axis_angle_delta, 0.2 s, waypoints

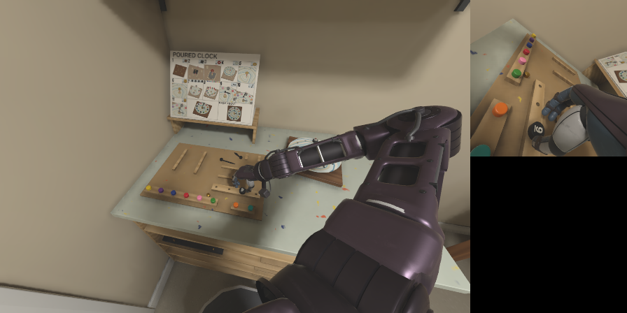R 386 -260 51, 7 3 -100, 91 41 7, 31, tips 13 17 105, 20 61 105, 5 61 105, -8 34 55, -18 33 50. Base. Head -34 44. Camera 118 -49 531, 60 -40 -69, -56 -83 0

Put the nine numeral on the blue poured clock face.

position: 0.1 0.0 -1.6; rotation: -0.66 -0.69 -0.30 0.1; gripper: 3.1; thumb: 0.0 0.0 0.0; index: 0.0 0.0 0.0; middle: 0.0 0.0 0.0; ring: 0.0 0.0 0.0; little: 0.0 0.0 0.0
base: 0.0 0.0 0.0
